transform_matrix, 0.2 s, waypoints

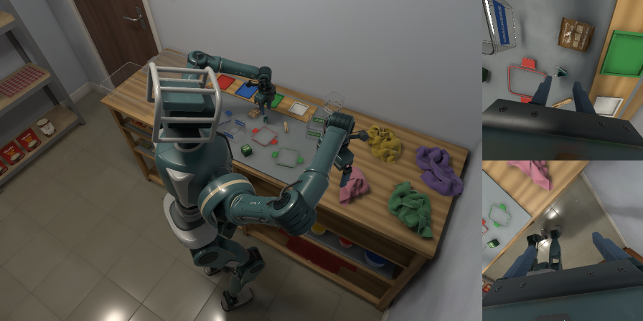R 384 -289 368, 0 0 -100, 0 -100 0, 110. L 495 322 97, 0 1 -100, 93 36 0, 42. Base. Camera -110 -761 1254, 24 58 -78, 88 -47 -9
right matrix: 1.000 0.000 0.000 0.384 0.000 -1.000 0.000 -0.289 0.000 0.000 -1.000 0.368; gripper: 0.110
left matrix: -0.358 0.934 -0.005 0.495 0.934 0.358 0.006 0.322 0.007 -0.002 -1.000 0.097; gripper: 0.042
base: 0.000 0.000 0.000

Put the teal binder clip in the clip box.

left matrix: -0.333 0.943 -0.003 0.496 0.943 0.333 -0.002 0.322 -0.001 -0.003 -1.000 0.079; gripper: 0.039
